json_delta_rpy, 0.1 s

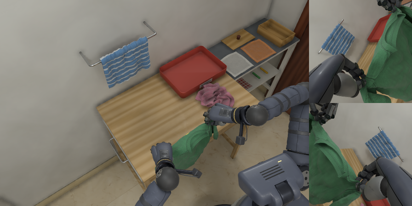R 399 -58 1179, 27 0 -96, 82 53 23, 0, tips 14 45 122, 20 59 125, 3 59 125, -13 53 122, -28 54 109. L 399 182 1159, 28 0 -96, -82 53 -24, 0, tips 17 -45 122, 22 -57 126, 5 -53 125, -13 -49 122, -28 -51 109. Base. Camera 36 374 2099, 52 -26 -81, -54 -84 -8

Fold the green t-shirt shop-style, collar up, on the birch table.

{"right": {"position": {"x": 1.4, "y": 0.0, "z": -12.4}, "rotation": {"roll": 0.1, "pitch": 0.5, "yaw": -1.1}}, "left": {"position": {"x": 0.5, "y": 0.1, "z": -13.1}, "rotation": {"roll": -0.1, "pitch": 0.9, "yaw": 1.1}}}
